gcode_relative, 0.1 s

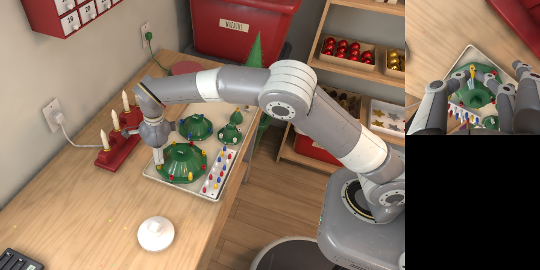R 713 46 78, 0 0 -100, 59 -81 0, 7, tips 0 -16 176, 30 95 176, 0 15 178, -30 95 176. Camera 322 626 896, 26 -65 -72, -92 -40 3

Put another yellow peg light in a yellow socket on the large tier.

G91 G1 X-0.4 Y0.0 Z-4.3 A0.0 B0.0 C0.0 S0.0
